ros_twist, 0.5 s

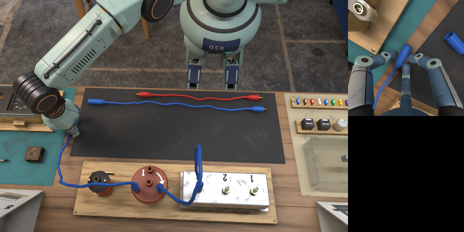R 457 -488 16, -15 -6 -99, -12 99 -4, 24, tips 0 -32 146, 12 7 147, -12 7 146. Base. Camera 811 -148 772, -46 -3 -89, -4 100 -1

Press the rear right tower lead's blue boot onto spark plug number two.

twist: {linear: {x: 0.000, y: 0.000, z: -0.004}, angular: {x: 0.00, y: 0.00, z: 0.00}}
gripper: {position: 0.021}
thumb: {thumb_x: 0.000, thumb_y: 0.018, thumb_z: 0.007}
index: {index_x: 0.000, index_y: 0.000, index_z: 0.000}
middle: {middle_x: -0.009, middle_y: 0.005, middle_z: 0.006}
cmd_vel: {linear: {x: 0.000, y: 0.000}, angular: {z: 0.000}}
